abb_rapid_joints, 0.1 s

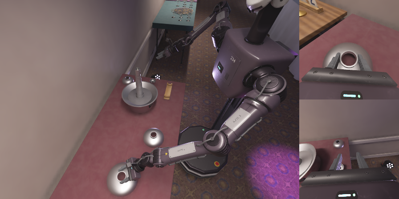R joints 61 117 -104 124 7 -25 -85, 399 -542 260, 76 -31 -58, -38 -93 0, 46. L joints 54 29 -92 39 -2 -18 -82, 741 338 54, 78 14 -61, 17 -99 0, 55. Torso joints 818. Base. Camera 591 591 984, -6 -66 -75, -99 11 -2
T_ROB_R: MoveAbsJ [61.0,117.1,-104.4,123.6,7.2,-24.7,-84.5], vmax, fine, tool0;
T_ROB_R: g_MoveTo 45.6;
T_ROB_L: MoveAbsJ [54.4,28.8,-92.0,38.6,-2.0,-17.5,-81.9], vmax, fine, tool0;
T_ROB_L: g_MoveTo 55.5;
Set_torso [818.5];
Set_base [0.0,0.0,0.0];

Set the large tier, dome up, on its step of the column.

T_ROB_L: MoveAbsJ [54.7,29.8,-91.9,40.5,-2.3,-18.4,-82.0], vmax, fine, tool0;
T_ROB_L: g_MoveTo 45.7;
Set_base [0.0,0.2,0.0];
